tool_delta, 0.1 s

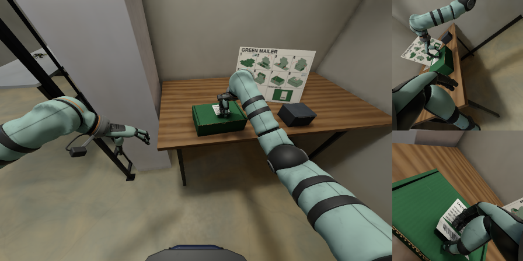R 134 407 497, 3 99 -16, -19 17 97, 31, tips 12 14 105, 18 57 105, 4 57 105. L -215 375 268, 0 100 0, -87 0 -50, 80, tips 13 7 104, 18 -86 105, 3 -85 105. Base. Head 0 34. Camera 1280, 0 73 68, 100 0 0

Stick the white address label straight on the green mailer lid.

R500501502500500500472t503524494i499485495m500492497 L500499500500500500499t500500500i500500500m500500500 B500500500
